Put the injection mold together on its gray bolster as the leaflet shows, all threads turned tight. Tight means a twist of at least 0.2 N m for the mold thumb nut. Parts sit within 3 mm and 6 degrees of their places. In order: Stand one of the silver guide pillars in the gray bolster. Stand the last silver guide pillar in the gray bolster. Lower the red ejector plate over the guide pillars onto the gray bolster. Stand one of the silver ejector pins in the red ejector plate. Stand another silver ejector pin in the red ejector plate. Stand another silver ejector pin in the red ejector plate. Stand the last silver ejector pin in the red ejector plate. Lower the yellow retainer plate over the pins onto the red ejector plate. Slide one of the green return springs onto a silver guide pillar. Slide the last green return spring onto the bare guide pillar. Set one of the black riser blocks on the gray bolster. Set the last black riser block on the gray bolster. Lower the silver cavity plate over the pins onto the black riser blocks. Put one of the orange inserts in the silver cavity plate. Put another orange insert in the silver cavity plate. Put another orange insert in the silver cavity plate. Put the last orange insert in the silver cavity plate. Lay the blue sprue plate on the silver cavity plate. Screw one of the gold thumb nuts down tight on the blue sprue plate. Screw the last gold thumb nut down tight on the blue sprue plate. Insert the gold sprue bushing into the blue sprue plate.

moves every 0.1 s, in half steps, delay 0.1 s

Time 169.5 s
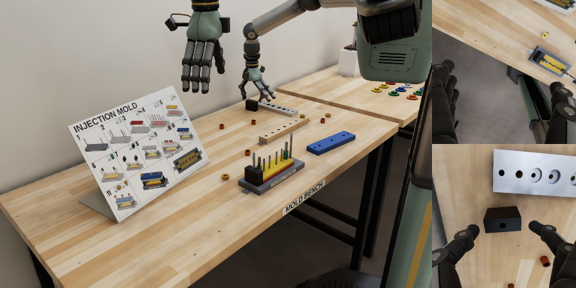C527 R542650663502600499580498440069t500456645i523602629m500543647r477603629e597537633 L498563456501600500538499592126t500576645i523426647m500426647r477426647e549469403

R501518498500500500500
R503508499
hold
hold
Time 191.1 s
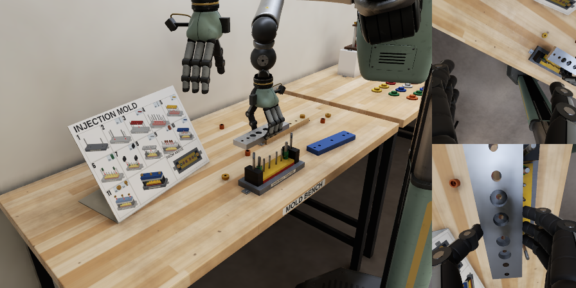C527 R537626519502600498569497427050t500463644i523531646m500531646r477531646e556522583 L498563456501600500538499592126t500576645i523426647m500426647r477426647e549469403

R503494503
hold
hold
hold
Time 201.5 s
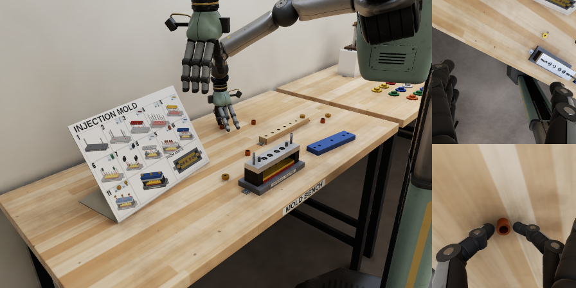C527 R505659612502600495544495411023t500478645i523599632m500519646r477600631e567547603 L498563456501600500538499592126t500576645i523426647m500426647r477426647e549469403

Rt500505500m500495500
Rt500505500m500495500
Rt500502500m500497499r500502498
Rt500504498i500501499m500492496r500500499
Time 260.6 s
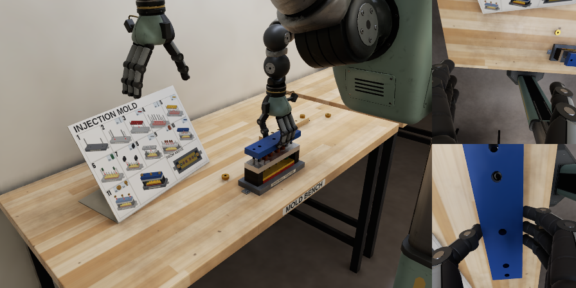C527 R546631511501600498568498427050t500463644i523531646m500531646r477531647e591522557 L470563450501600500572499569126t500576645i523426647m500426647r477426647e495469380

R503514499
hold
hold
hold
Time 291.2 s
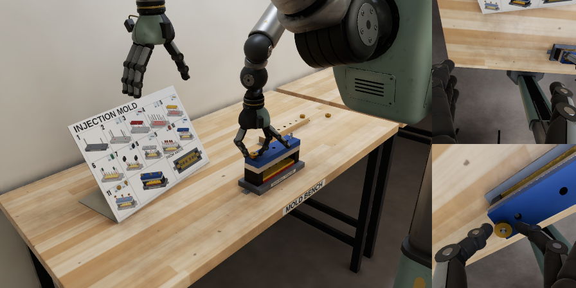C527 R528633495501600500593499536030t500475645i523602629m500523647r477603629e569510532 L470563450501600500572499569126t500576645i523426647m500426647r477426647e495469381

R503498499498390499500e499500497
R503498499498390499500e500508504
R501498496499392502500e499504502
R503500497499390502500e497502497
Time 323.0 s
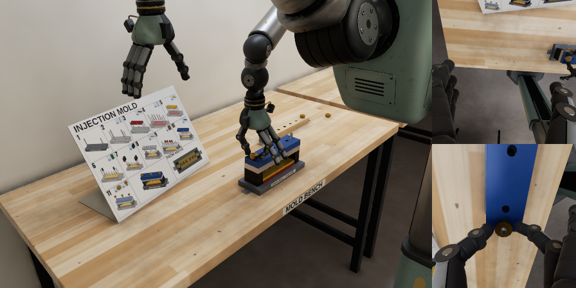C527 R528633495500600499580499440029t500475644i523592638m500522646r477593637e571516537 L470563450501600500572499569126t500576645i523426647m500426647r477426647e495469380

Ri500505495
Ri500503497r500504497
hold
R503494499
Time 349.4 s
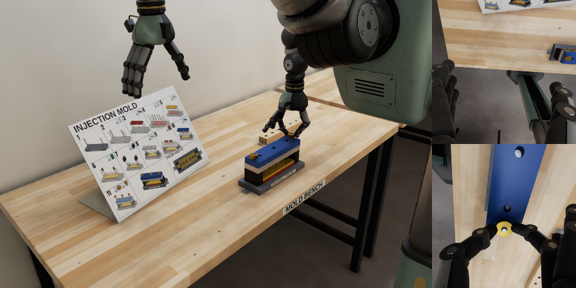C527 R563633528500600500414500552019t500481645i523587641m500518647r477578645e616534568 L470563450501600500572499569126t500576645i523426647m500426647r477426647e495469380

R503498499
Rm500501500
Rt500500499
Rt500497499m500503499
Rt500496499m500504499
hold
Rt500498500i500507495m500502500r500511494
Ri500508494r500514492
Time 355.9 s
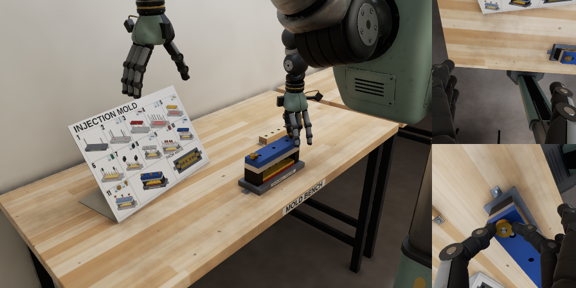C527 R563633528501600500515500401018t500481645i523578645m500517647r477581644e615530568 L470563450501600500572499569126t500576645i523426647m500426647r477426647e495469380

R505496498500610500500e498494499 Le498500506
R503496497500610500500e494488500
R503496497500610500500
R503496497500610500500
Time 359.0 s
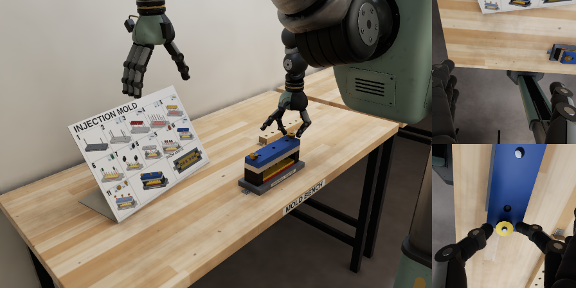C527 R563633527500600499415500552030t500476645i523596634m500524647r477595636e616533568 L470563450501600500572499569126t500576645i523426647m500426647r477426647e495469380

R503500499500454500500r500504496
R503498499500412500500e496484499 Le499500504
R504498500500394500500i500502498r500501499
R504498500500390500500
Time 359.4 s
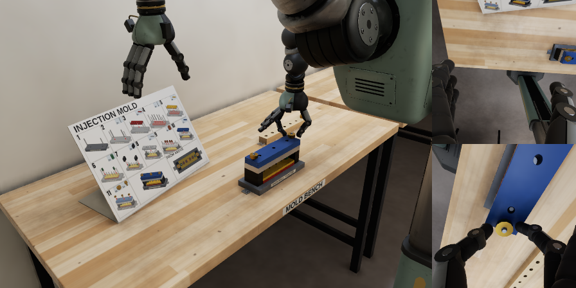C527 R563633527500600500402500520030t500475645i523601631m500524647r477601630e615531568 L470563450501600500572499569126t500576645i523426647m500426647r477426647e495469380

R506500500500390500500e496484500
R506500500500392500500
R504498500500392500500e493482497
R504498501500390500500
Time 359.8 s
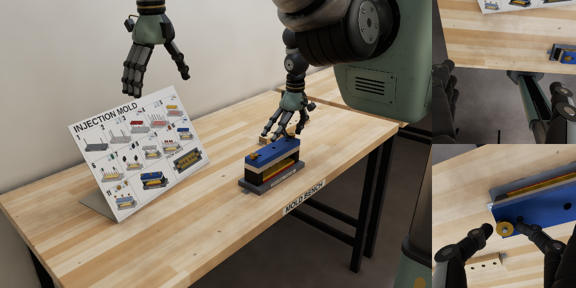C527 R563633528500600500419500441030t500475645i523601631m500524647r477602629e614528568 L470563450501600500572499569126t500576645i523426647m500426647r477426647e495469381

R504498501500390500500e494482498
R502498501500390500500
R504500501500390500500e493480497
R502500501500392500500
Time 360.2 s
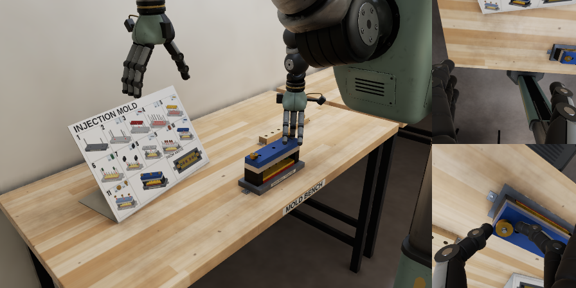C527 R563633528500600500490500400030t500475645i523601631m500524647r477602629e613524567 L470563450501600500572499569126t500576645i523426647m500426647r477426647e495469380

R502498501500390500500
R501498503500390500500e488478493
R501498503500390500500
R500498500500392500500
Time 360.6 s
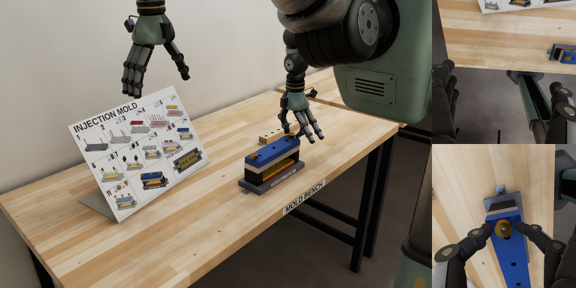C527 R563633528500600500567500426030t500475645i523601631m500524647r477602629e611520566 L470563450501600500572499569126t500576645i523426647m500426647r477426647e495469380

R501500498500390500500
R500500500500390500500e496502499
R500498500500390500500
R501498498500390500500
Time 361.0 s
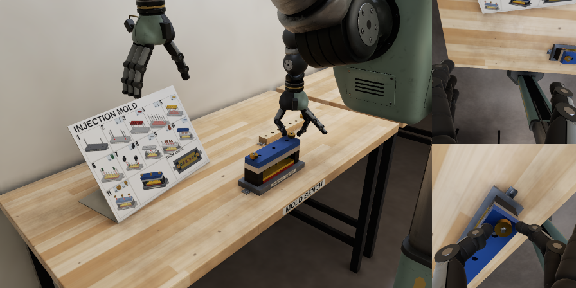C527 R563633529501600500600499500030t500475645i523601631m500524647r477602629e609517565 L470563450501600500572499569126t500576645i523426647m500426647r477426647e495469380

R501498498500390500500e501504503
R501500498500390500500
R503500499500392500500
R501498498500390500500e498504499
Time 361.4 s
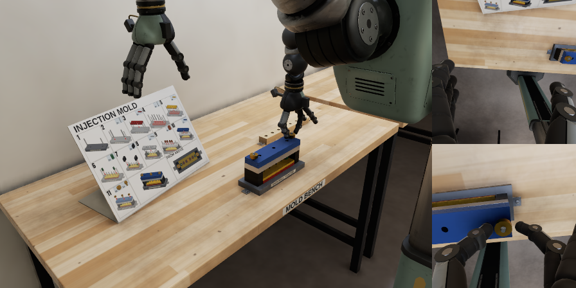C527 R562633528500600500568499574030t500475645i523601631m500524647r477602629e609517565 L470563450501600500572499569126t500576645i523426647m500426647r477426647e495469380

R501498496500390500500
R503500497500398500500
R503498499500436500500
R503498499500478500500
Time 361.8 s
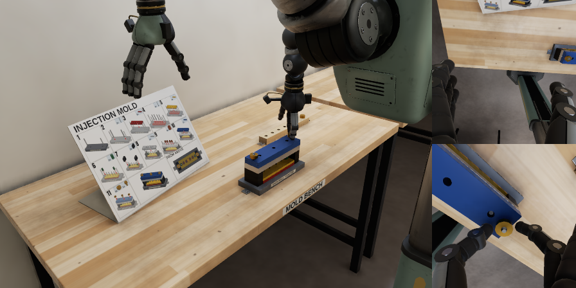C527 R562633528500600501493499600030t500475645i523601631m500524647r477602629e608516565 L470563450501600500572499569126t500576645i523426647m500426647r477426647e495469380

hold
Rt500501500i500502498m500498500
Rt500505500m500494500
hold
Rt500505500m500494500
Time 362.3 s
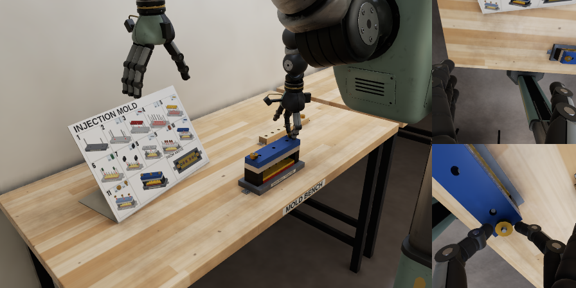C527 R562633528500600501483499599027t500476645i523600631m500522647r477602629e608516565 L470563450501600500572499569126t500576645i523426647m500426647r477426647e495469380

Rt500505500m500494500
Rt500503499i500502498m500493498
Rt500509497i500499500m500485494r500495504
Rt500514494i500496503m500476489r500494505
R504500500500506500500t500515493i500494505m500476488r500494505
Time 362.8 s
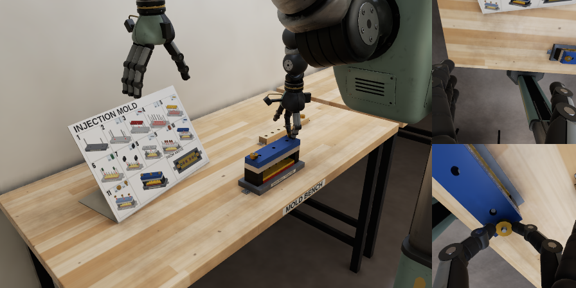C527 R562633528500600501483499599020t500480645i523599632m500518647r477601630e608516565 L470563450501600500572499569126t500576645i523426647m500426647r477426647e495469380

R504498500500546500500t500516494i500495504m500475489r500494505
R504498501500588500500i500497502r500494505
R504498501500606500500i500497502m500475489r500493505
R504498501500610500500r500493504
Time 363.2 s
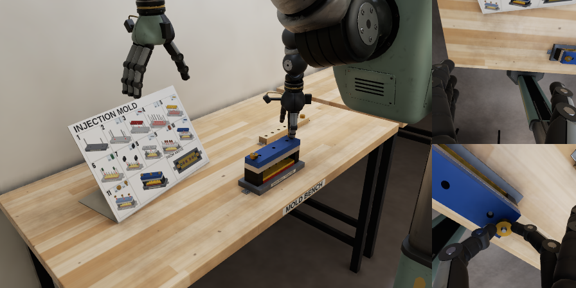C527 R562633528500600500517500599018t500481644i523591638m500517647r477594636e609518565 L470563450501600500572499569126t500576645i523426647m500426647r477426647e495469380

R504498501500610500500i500497502r500496503
R504498501502610501500r500495503e510516506
R504498501502610501500
R504498500500610500500r500498501
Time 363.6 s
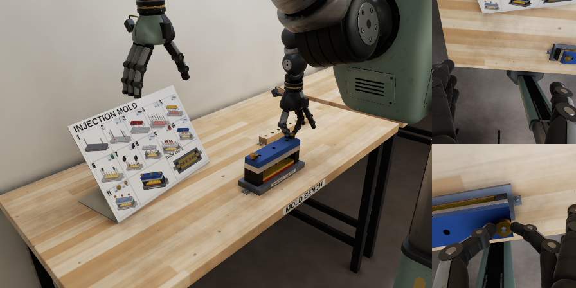C527 R562633528501600500584500554018t500481645i523588640m500516647r477588641e612523567 L470563450501600500572499569126t500576645i523426647m500426647r477426647e495469380

R504498500500610500500r500498501e507516503
R504498500500608500500
R504498500500610500500
R504498500500610500500e507514503 Le498498506
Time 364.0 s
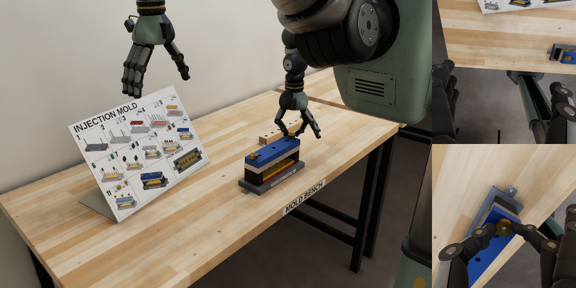C527 R563633528501600500596499473018t500481645i523587641m500516647r477584643e614527568 L470563450501600500572499569126t500576645i523426647m500426647r477426647e495469380

R504498500500610500500
R504498500500608500500r500498501
R505498498500610500500
R505498498500610500500e504510501
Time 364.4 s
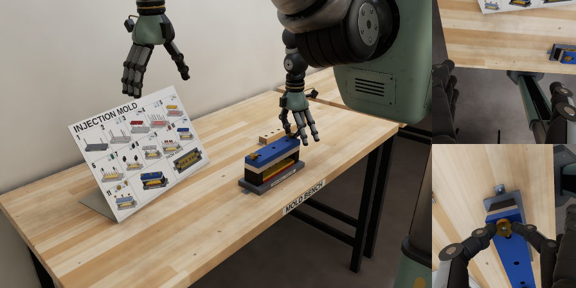C527 R563633528500600499545499411018t500481645i523587641m500517647r477583643e616530568 L470563450501600500572499569126t500576645i523426647m500426647r477426647e495469380

R503498497500610500500e494490498 Le498500506
R503498497500610500500e493488497 Le495496507
R503498497500608500500
R503498497500610500500
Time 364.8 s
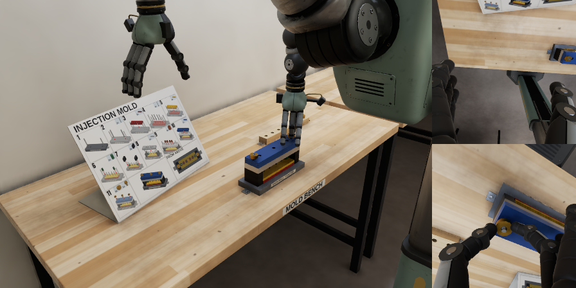C527 R563633528500600500464500407018t500481644i523587641m500517647r477582644e616530568 L470562450501600500572499569126t500576645i523426647m500426647r477426647e495469380

R503498499500610500500e494494498 Le499500504
R503498499500608500500e494486500
R501498498500610500500
R501498498499610502500e506510502
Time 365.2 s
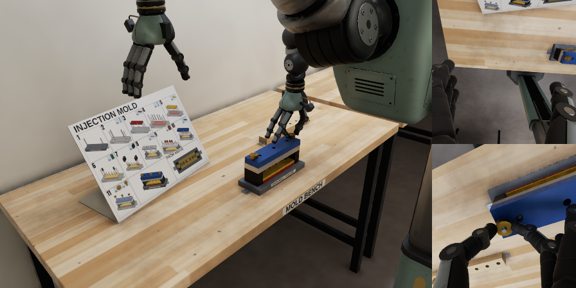C527 R563633527500600500407500464018t500482644i523587641m500517647r477582644e615531568 L470563450501600500572499569126t500576645i523426647m500426647r477426647e495469380

R500498500499610502500
R500498500499602502500
R503498499500564500500
R503498499500522500500
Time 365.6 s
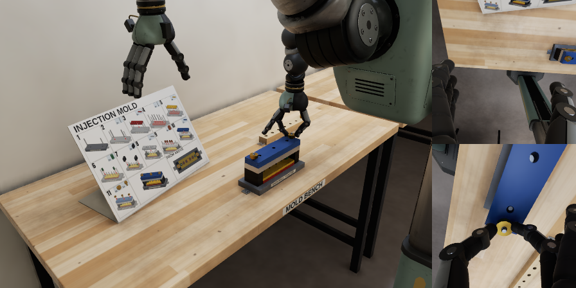C527 R563633527500600500410500543018t500481644i523587641m500517647r477582644e616534568 L470563450501600500572499569126t500576645i523426647m500426647r477426647e495469380

hold
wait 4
R503500499
hold
hold
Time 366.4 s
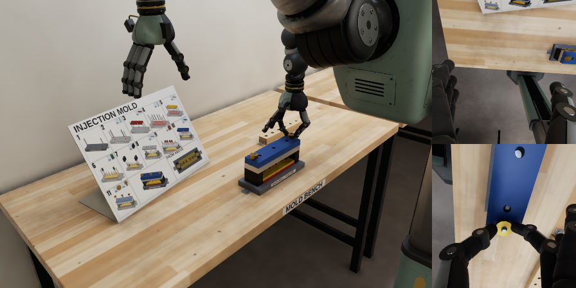C527 R563633527500600500414500552018t500481644i523587641m500517647r477582644e616534568 L470563450501600500572499569126t500576645i523426647m500426647r477426647e495469380

Rt500511496m500480492r500499500
Rt500504499m500493498
Rt500499500m500501500r500501500
Rr500501500
Rt500499500
Rt500499500m500500499
Rt500497500m500502500
Rt500495500i500505497m500505500r500507496
Rt500495500i500508494m500504500r500513491
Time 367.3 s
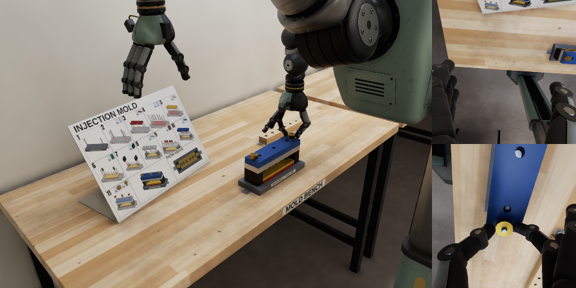C527 R563633527500600500414500552025t500478645i523588641m500520647r477582644e616534568 L470563450501600500572499569126t500576645i523426647m500426647r477426647e495469380

Rt500498500i500508494r500514490
Ri500508494m500500499r500513490
R503500499i500508493r500509493
R503502499500494500500i500506495
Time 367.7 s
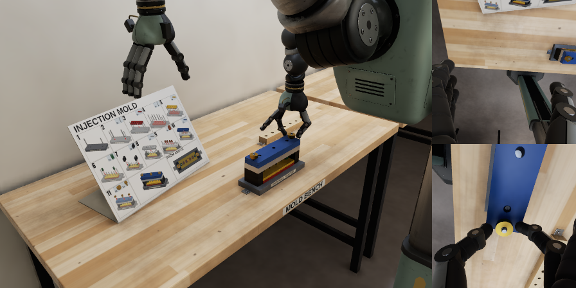C527 R563633527500600500414500552030t500475645i523597634m500523647r477598633e616534568 L470563450501600500572499569126t500576645i523426647m500426647r477426647e495469380

R503502499500456500500i500503497r500503498
R504500500500416500500i500504496e496488499
R504498500500398500500r500501499 Le500498506
R504498500500394500500e496482500 Le502502505
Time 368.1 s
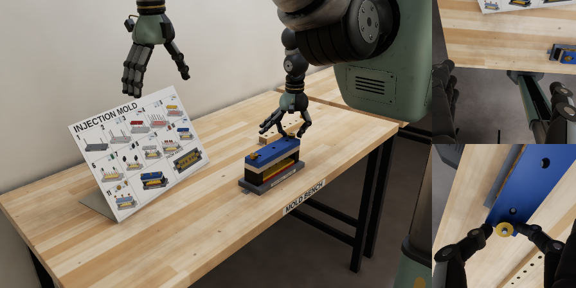C527 R563633527500600500401500512030t500475645i523599632m500523646r477602630e616533568 L470562450501600500572499569126t500576645i523426647m500426647r477426647e495469380

R507500499500394500500
R504496501500396500500r500502498
R504500501500394500500e494482500
R502498501500394500500
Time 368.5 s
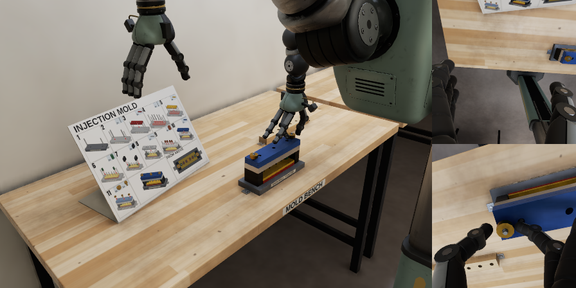C527 R563634527500600500423500436030t500475645i523599632m500523646r477601631e615530568 L470563450501600500572499569126t500576645i523426647m500426647r477426647e495469380

R504498501500396500500
R504498501500394500500e493480497
R504498501500394500500
R502498501500396500500r500503497
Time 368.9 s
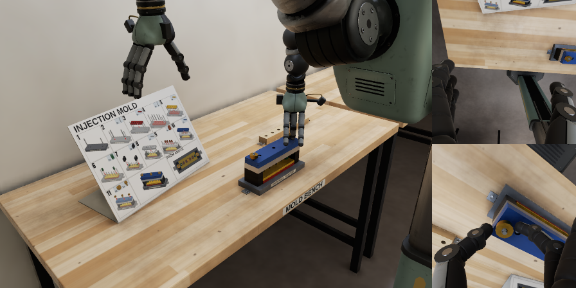C527 R563634528500600500493500400030t500475645i523599632m500523646r477601631e614526568 L470563450501600500572499569126t500576645i523426647m500426647r477426647e495469381

R502500501500396500500
R501500503500396500500e491480496
R501498503500394500500
R502498501500394500500
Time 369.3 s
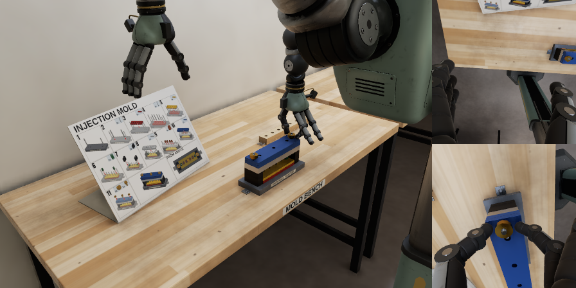C527 R563633528500600500566500425030t500475645i523599632m500523646r477601631e612522567 L470563450501600500572499569126t500576645i523426647m500426647r477426647e495469381

R500500500500394500500e488482493
R500500500500394500500
R500498500500394500500
R501498498500394500500e501502503
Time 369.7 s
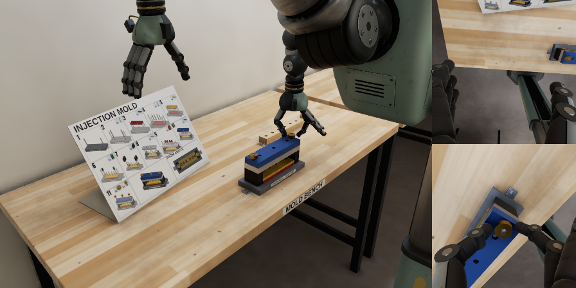C527 R563634529501600500600499496030t500475645i523599632m500523646r477601631e609518565 L470563450501600500572499569126t500576645i523426647m500426647r477426647e495469380

R501498498500394500500
R501500498500396500500
R501500498500394500500e503506503
R503498499500394500500
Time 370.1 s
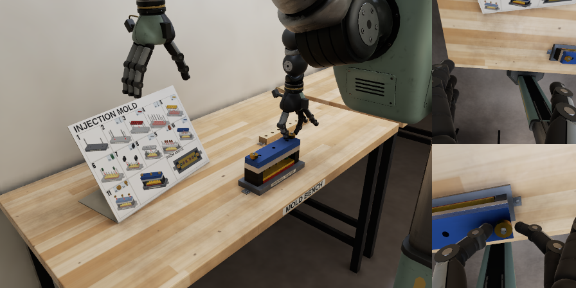C527 R562634528500600501572499569030t500475645i523599632m500523646r477601631e608517565 L470563450501600500572499569126t500576645i523426647m500426647r477426647e495469380

R503498499500394500500
R501498496500402500500
R503498497500440500500
R503498499500480500500
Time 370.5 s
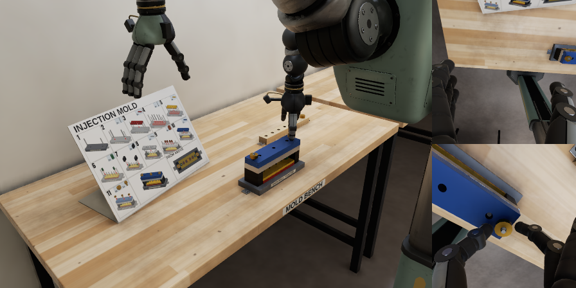C527 R562634528500600501507499600030t500475645i523599632m500523646r477601631e608516565 L470563450501600500572499569126t500576645i523426647m500426647r477426647e495469380

hold
Rt500502500i500504497m500499500r500502498
Rt500505500m500496500
hold
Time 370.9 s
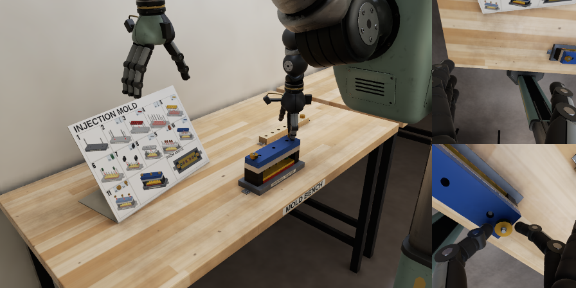C527 R562633528500600501503499600029t500476645i523600631m500522646r477600631e608516565 L470563450501600500572499569126t500576645i523426647m500426647r477426647e495469380

Rt500505500m500496500
Rt500499500m500496500
Rt500503499m500497499
Rt500509497i500497503m500488496r500500499
Rt500515494i500494505m500480491r500497502
R503500499500506500500t500517494i500494505m500477490r500495504
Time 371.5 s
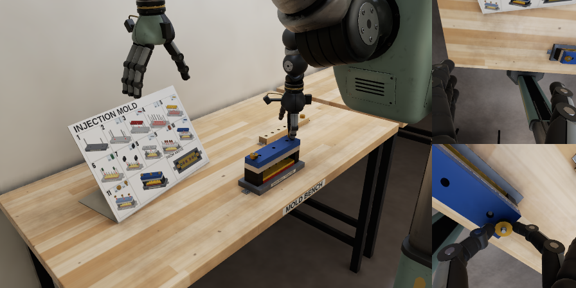C527 R562633528500600501504499600022t500479645i523602630m500518646r477599632e608516565 L470563450501600500572499569126t500576645i523426647m500426647r477426647e495469380

R502500501500542500500i500494505r500495504
R504498501500580500500i500494505r500496502e509512506
R504498501499598502500t500514495i500494505m500480492r500497502
R504498501500600500500t500515494i500494504m500478490
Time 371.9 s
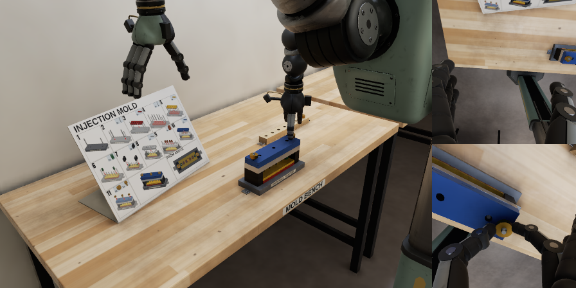C527 R562634528500600500534499594019t500480645i523595636m500518646r477591639e608518565 L470563450501600500572499569126t500576645i523426647m500426647r477426647e495469380

R506498502500602500500r500495503
R506498502500602500500i500497502r500496502e507514503
R506498500500602500500i500496502m500478491r500497502
R506498500502602501500r500496502
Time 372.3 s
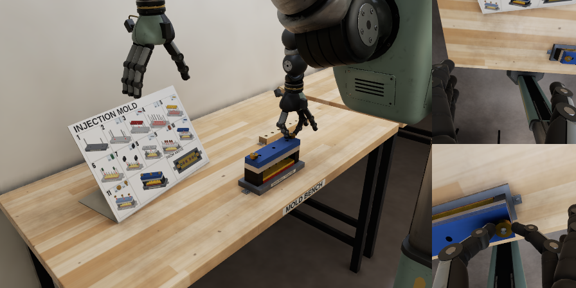C527 R562634528501600500590500544019t500480645i523589640m500517646r477586641e611522567 L470563450501600500572499569126t500576645i523426647m500426647r477426647e495469380

R504498500502602501500
R504498500500602500500i500496502r500498501
R504498500500600500500i500495502r500498501e506514502
R505498498500600500500
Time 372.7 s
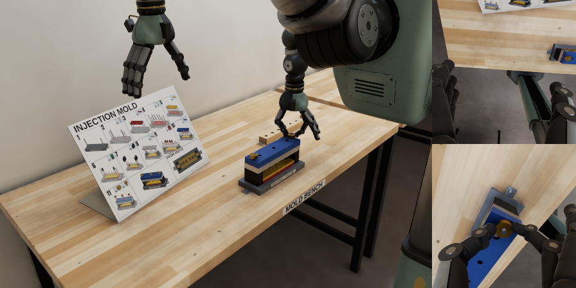C527 R563634529501600500595499468019t500480645i523585642m500517646r477583643e613526568 L470563450501600500572499569126t500576645i523426647m500426647r477426647e495469380

R503498497499600502500i500496502r500498501
R503498497499602502500e509514504
R503496497500602500500
R503498499500594500500
